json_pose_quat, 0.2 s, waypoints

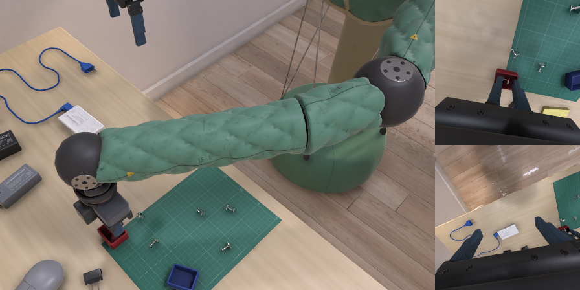R 836 6 257, 0 0 -100, 0 100 0, 110. L 1046 287 45, 0 0 -100, -18 98 0, 21. Camera 1084 702 744, -35 -52 -78, -82 57 0
{"right": {"position": [0.836, 0.006, 0.257], "rotation": [0.001, 0.000, -1.000, 0.001], "gripper": 0.110}, "left": {"position": [1.046, 0.287, 0.045], "rotation": [0.002, -0.090, 0.996, 0.001], "gripper": 0.021}}

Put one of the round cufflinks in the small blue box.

{"right": {"position": [0.836, 0.006, 0.258], "rotation": [0.000, 0.000, -1.000, 0.001]}, "left": {"position": [1.016, 0.296, 0.058], "rotation": [0.001, -0.108, 0.994, 0.001], "gripper": 0.033}}
